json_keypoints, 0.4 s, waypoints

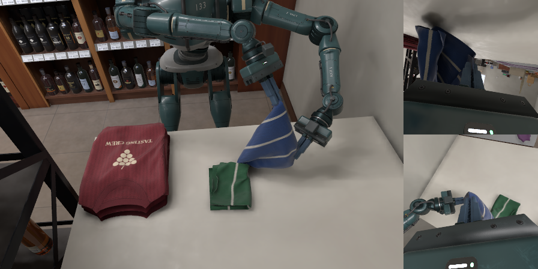R 557 253 1111, 58 40 -71, 57 -82 1, 3. L 594 333 901, 59 -67 -45, 75 66 1, 3. Base. Camera 1195 50 1678, -68 -2 -73, 4 100 -6
{"right": {"points": [487.5, 205.6, 1196.3, 550.3, 262.6, 1110.6, 563.4, 243.8, 1110.8]}, "left": {"points": [523.1, 413.2, 955.6, 603.0, 340.9, 901.5, 585.9, 325.8, 901.4]}, "base": [0.0, 0.0, 0.000]}

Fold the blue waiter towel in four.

{"right": {"points": [488.0, 194.7, 1196.1, 549.4, 252.2, 1109.9, 561.4, 236.2, 1110.1]}, "left": {"points": [525.0, 410.8, 966.8, 600.8, 337.3, 908.8, 584.4, 323.7, 908.6]}, "base": [0.1, 0.0, 0.000]}
